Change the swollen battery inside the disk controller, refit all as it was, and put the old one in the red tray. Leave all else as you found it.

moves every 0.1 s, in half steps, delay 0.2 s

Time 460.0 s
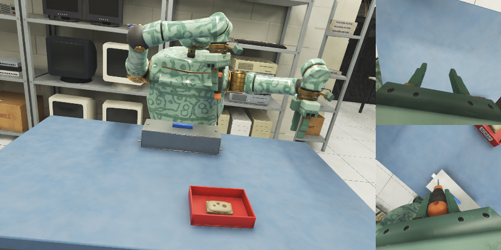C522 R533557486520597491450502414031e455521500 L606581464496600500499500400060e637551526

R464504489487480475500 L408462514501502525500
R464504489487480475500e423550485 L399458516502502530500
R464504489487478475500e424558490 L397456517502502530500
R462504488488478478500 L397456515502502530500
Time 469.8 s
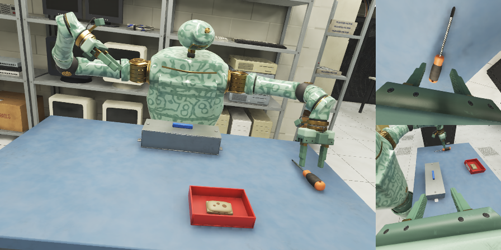C522 R446548486581558492501486401059e375560542 L623598449502597474599501511060e641557532

L500446500
L500468500
L500486500
hold
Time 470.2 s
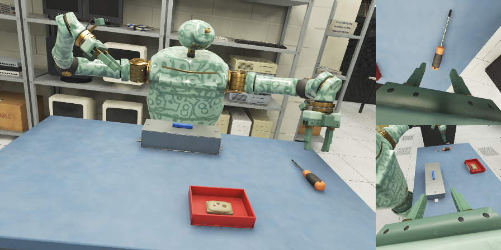C522 R446548486581558492501486401059e375560542 L623588449502597474599501511060e640553531

hold
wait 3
L499502502
hold
hold
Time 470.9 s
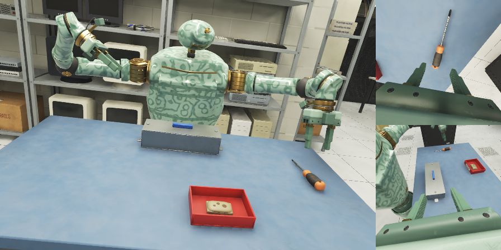C522 R446548486581558492501486401059e375560542 L623588449502597474599501511060e640553531

hold
hold
hold
hold
